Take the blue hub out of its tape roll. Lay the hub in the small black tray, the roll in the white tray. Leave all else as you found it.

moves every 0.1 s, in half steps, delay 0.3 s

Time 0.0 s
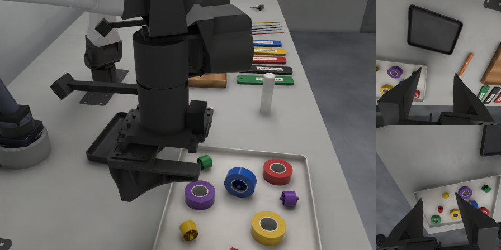C534 R483583343500600501516499599075 L486583407500600499517501599075

hold
R505502502501496497500 L503500501496504497500
R513504504504488494500 L506498499491508491500
R522508507506478490500 L513496498484514486500
R528510510509470487500 L518494495479520481500
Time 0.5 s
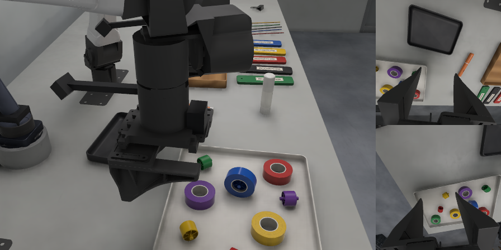C534 R484583343500600501515499599075 L487583407500600499517501598075

R531510513510466484500 L521492496476524479500
R534510514511464481500 L519492497473524478500
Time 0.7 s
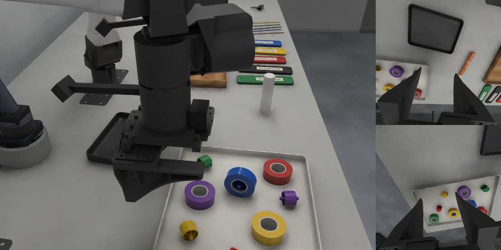C534 R485584344503600502509497600075 L487583406504600494521505598075

R534510514511464481500 L519492497473524478500
R534512514511462481500 L519494497473526478500
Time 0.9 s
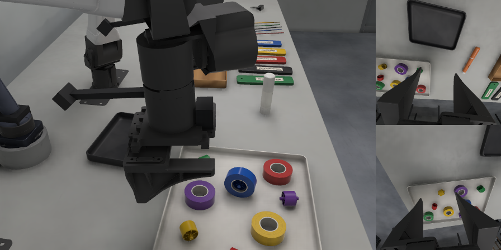C534 R488585345508600506498494600075 L489582406510598486529510595075

R534510514511462483500 L519492497473526478500
R534510514511462483500 L519492497473526478500
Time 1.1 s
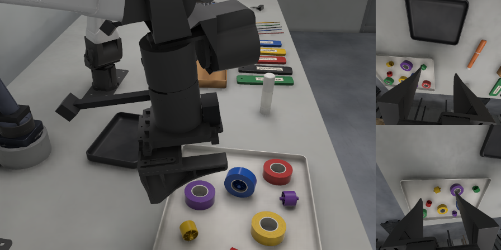C534 R492586346513599510486491599075 L491582406516596477537516592075

R532510515511464483500 L518492495473524478500
R534512514511464481500 L517492494473524478500
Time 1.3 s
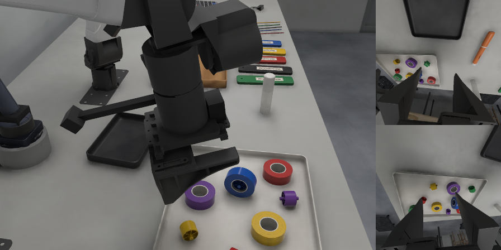C534 R495587347517597516474489596075 L493581406520592467546521586075

R533512512511464481500 L517490494473526478500
R533512512511464481500 L518490495472526476500
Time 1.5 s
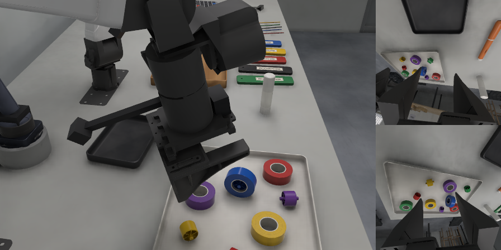C534 R498588348520596521462488592075 L495580406524587458554525581075

R533512512511464483500 L517490498472526476500
R534512514511464483500 L517490498473524478500
